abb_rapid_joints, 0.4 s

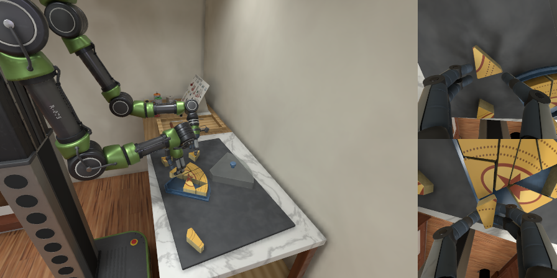R joints -15 2 95 40 -104 84, 429 -53 970, -1 0 -100, 48 -88 -1, 21, tips 0 -20 145, 12 20 146, -12 16 146. L joints -4 16 74 40 -88 94, 565 121 954, 0 1 -100, 1 -100 -1, 50, tips 0 34 145, 12 -34 147, -12 -33 146. Torso joints 822. Base. Camera 323 -819 1585, 28 82 -50, 95 -31 4
T_ROB_R: MoveAbsJ [-15.5,2.2,94.6,40.3,-103.9,84.4], vmax, fine, tool0;
T_ROB_R: g_MoveTo 21.4;
T_ROB_R: Set_thumb [0.0,-20.3,144.7];
T_ROB_R: Set_index [11.5,20.5,146.4];
T_ROB_R: Set_middle [-11.5,16.0,146.3];
T_ROB_L: MoveAbsJ [-3.6,16.1,74.3,39.6,-87.6,93.5], vmax, fine, tool0;
T_ROB_L: g_MoveTo 50.5;
T_ROB_L: Set_thumb [0.0,34.2,145.1];
T_ROB_L: Set_index [11.5,-33.5,146.6];
T_ROB_L: Set_middle [-11.5,-33.2,146.5];
Set_torso [822.3];
Set_base [0.0,0.0,0.0];

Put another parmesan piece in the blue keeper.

T_ROB_R: MoveAbsJ [-15.3,2.2,94.5,40.3,-103.9,84.2], vmax, fine, tool0;
T_ROB_R: g_MoveTo 7.0;
T_ROB_R: Set_thumb [0.0,-11.6,142.0];
T_ROB_R: Set_index [11.5,12.6,144.2];
T_ROB_R: Set_middle [-11.5,9.2,144.2];
T_ROB_L: MoveAbsJ [-3.7,16.2,74.1,39.6,-87.5,93.6], vmax, fine, tool0;
T_ROB_L: g_MoveTo 50.6;
T_ROB_L: Set_thumb [0.0,34.5,145.2];
T_ROB_L: Set_index [11.5,-33.2,146.6];
T_ROB_L: Set_middle [-11.5,-33.5,146.5];
Set_base [0.0,-0.1,0.0];
